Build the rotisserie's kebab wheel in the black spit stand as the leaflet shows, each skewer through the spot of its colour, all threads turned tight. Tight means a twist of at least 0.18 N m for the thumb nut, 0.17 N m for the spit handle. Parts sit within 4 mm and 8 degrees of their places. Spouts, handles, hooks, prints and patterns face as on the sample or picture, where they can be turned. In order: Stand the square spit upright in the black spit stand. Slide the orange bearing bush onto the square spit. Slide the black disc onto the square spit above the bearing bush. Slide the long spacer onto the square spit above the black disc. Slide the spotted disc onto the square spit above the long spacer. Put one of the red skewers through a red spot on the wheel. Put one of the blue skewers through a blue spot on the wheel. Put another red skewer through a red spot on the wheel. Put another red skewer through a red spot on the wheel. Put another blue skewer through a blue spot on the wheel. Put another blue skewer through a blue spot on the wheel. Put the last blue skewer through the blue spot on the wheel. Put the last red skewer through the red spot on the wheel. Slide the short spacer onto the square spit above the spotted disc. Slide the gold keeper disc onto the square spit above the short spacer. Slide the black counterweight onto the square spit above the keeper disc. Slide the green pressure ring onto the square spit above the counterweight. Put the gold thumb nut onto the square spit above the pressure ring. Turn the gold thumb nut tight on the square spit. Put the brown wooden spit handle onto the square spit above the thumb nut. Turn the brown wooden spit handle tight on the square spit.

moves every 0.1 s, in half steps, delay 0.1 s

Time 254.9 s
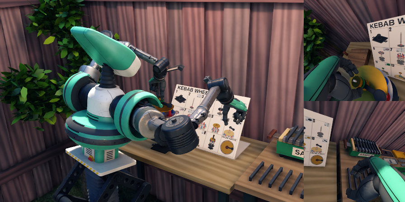C521 R577641564493598516592500539034t515522624i524571626m506571626r490540566l478539559e517608473 L504642649500600501540501408034t515478624i524428626m506428625r490460566l478461560e444570661

L498502499499396502500
L500500500499408502500e528486451
L499500502500432500500e515464429
L500496500501466498500
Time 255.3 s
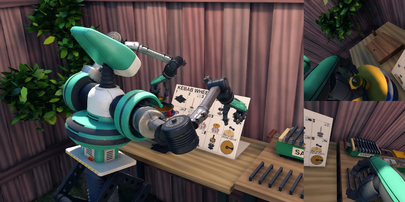C521 R577641564493598516592500539034t515522624i524571626m506571626r490540566l478539559e517608473 L504642649499600501590501456034t515478624i524428626m506428625r490460566l478461560e451568651

hold
hold
hold
hold
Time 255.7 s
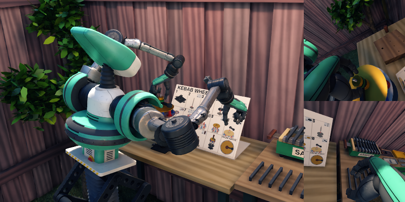C521 R577641564493598516592500539034t515522624i524571626m506571626r490540566l478539559e517608473 L504642649500600501593501464034t515478624i524428626m506428625r490460566l478461560e451568650

L501498498500504500500t500498500i500504500m500502500
L501498498500508500500t500495500i500506500m500505500e498494493
L500498500500518500500i500506500m500505500
L500500500500532500500t500495500i500507500m500505500
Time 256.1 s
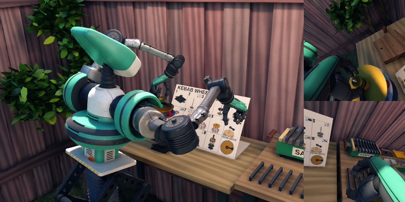C521 R577641564493598516592500539034t515522624i524571626m506571626r490540566l478539559e517608473 L504642649500600501592501460028t515475624i524433626m506431625r490460566l478461560e450567649

L497500501500562500500t501500500i500506500m500505500
L497500501500590500500t500501500i500502500m500505500e464494531
L500500500500606500500i500501499m500505500
L500500500500608500500m500503500e449510560
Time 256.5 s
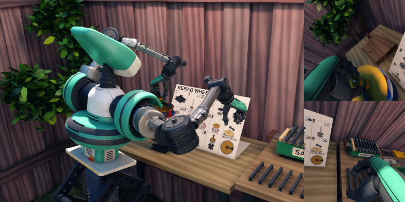C521 R577641564493598516592500539034t515522624i524571626m506571626r490540566l478539559e517608473 L504642649500600500562501421024t516476625i524436626m506437626r490460566l478461560e444565654

L500500500500608500500t500491498i499507498m500502498l501500499
L502500501500608500500t501485496i499510497m500504497r500500497l501500497
L501500498501608498500t501480495i498512497m500506497e421512555
L501498498501606498500r500500497l501500497
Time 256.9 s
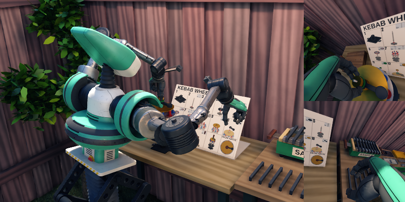C521 R577641564493598516592500539034t515522624i524571626m506571626r490540566l478539559e517608473 L504642649499600500488500401021t515474624i524437625m506438625r490460564l479461558e430568667

L499498497500606500500t502482495m500507498r500500497l500500497e410536562
L500500500500608500500i498512496r500500497
L500500500500608500500r500500497l500500498e410564560
L498500499500608500500r500500497l500499498
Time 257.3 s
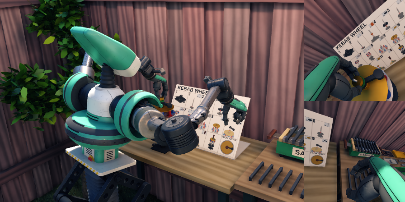C521 R577641564493598516592500539034t515522624i524571626m506571626r490540566l478539559e517608473 L505642648500600500422500438020t515473624i524437626m506438625r491460561l479461555e412578679

L497500501500604500500
L497500501497600501500e460566532
L500500500497598501500t503483495m499507497r499499498l500499498e482566530
L500500500498598499500e509580531
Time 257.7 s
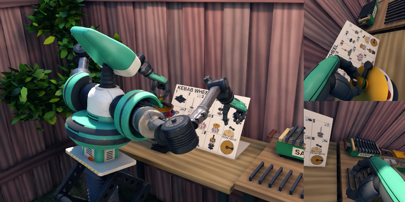C521 R577641564493598516592500539034t515522624i524571626m506571626r490540566l478539559e517608473 L504642648500600500400500507020t515473624i524437626m506438625r491460558l479460553e403592687

L499500502500602500500
L497500501499606502500m500506497r500498499l500499499
L498500499499608502500
L501500498500610500500
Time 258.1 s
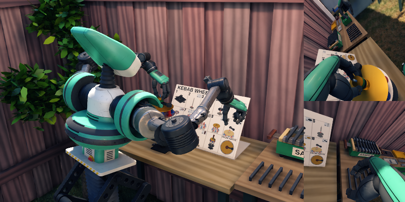C521 R577641564493598516592500539034t515522624i524571626m506571626r490540566l478539559e517608473 L504642648500600500430500571020t515473624i524437626m506439625r490458556l478458551e412604691

L500500500498602499500e583516496
L500500500498588499500
L498500499500560500500
L498500499500528500500
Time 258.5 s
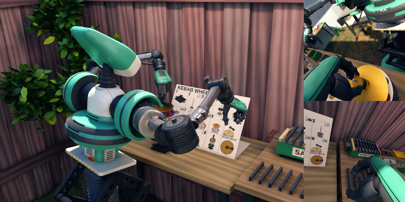C521 R577641564493598516592500539034t515522624i524571626m506571626r490540566l478539559e517608473 L504642648500600499490501600020t515473624i524437626m506439625r490458556l478458551e427607690

hold
hold
hold
L500498500502492501500t501488497i499508498m500504499
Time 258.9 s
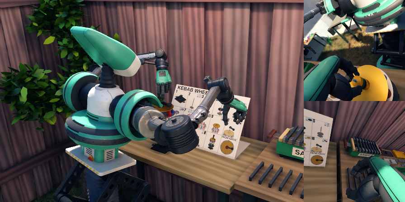C521 R577641564493598516592500539034t515522624i524571626m506571626r490540566l478539559e517608473 L504642648500600499497501600020t515473624i524437626m506439625r490458556l478458551e428607689

L500498500502480501500t500497500i500502500m500501500
L500500500501446498500t500501500i500499500m500499500e450492508
L499500502501412498500t501501500i500499500
L497500501500392500500t501502500i500498500m500498500e409478503
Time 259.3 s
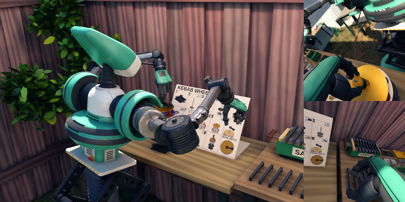C521 R577641564493598516592500539034t515522624i524571626m506571626r490540566l478539559e517608473 L505642648500600501462499592024t514475625i524436626m506437625r490458556l478458551e419606691

L497498501500390500500t501502500i500497500m500498500
L500498500501392498500t501506500i499492500m500492500r500501502l500501501
L501498498501396498500t500504499i500493499m500492499r500503503l501503503
L501498498499398497500t500501500r500502506l500501504e472454483
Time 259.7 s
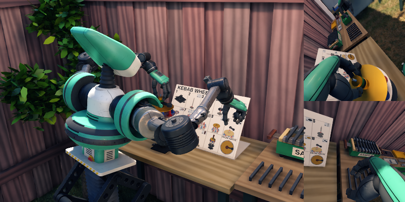C521 R577641564493598516592500539034t515522624i524571626m506571626r490540566l478539559e517608473 L504642648500600501408499540035t515480624i523429626m506430625r490459558l478459552e405600689

L501498498498400499500i500499499m500498500r500501504l500501503
L501498498500398500500r500500503l501501505
L501500498500392500500m500501500r500500502e548434471
L502500501500388500500m500501500r500500502l501500504
